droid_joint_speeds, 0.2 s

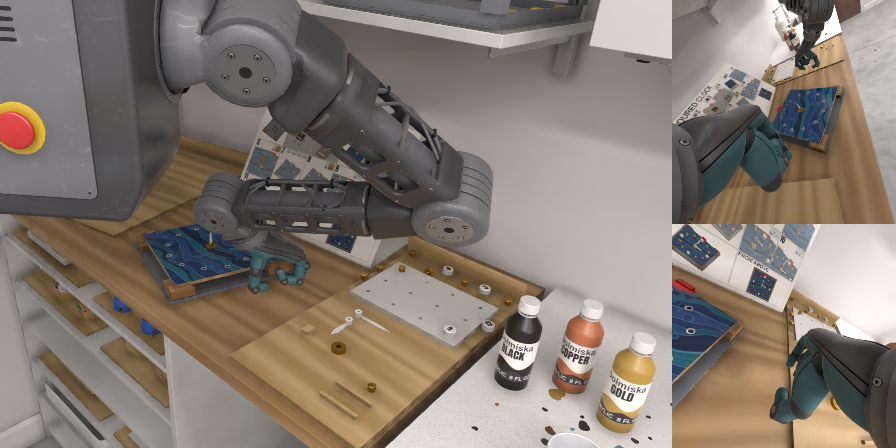R joints 21 55 -75 130 6 -107 132, 297 -253 947, 0 0 -100, 51 -86 0, 22, tips 16 21 107, 16 73 108, 6 44 74, -10 40 66. L joints 75 38 -90 79 115 -62 -69, 554 114 1079, 0 0 -100, 15 99 0, 0, tips 21 -44 80, 17 -48 124, 7 -44 74, -10 -40 66. Torso joints 622. Base. Camera -573 -341 1522, 89 -1 -45, 2 -100 6

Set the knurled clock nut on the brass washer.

[-0.45, 0.45, 0.15, 0.26, 0.08, 0.00, 0.69, 0.77, 0.000, 0.000, 0.000, 0.000, 0.000, 0.000, 0.000, 0.000, 0.000, 0.000, 0.000, 0.000, 0.00, 0.00, 0.00, 0.00, 0.00, 0.00, 0.00, 1.00, 0.000, 0.000, 0.000, 0.000, 0.000, 0.000, 0.000, 0.000, 0.000, 0.000, 0.000, 0.000, 0.000, 0.000, 0.000, 0.00]
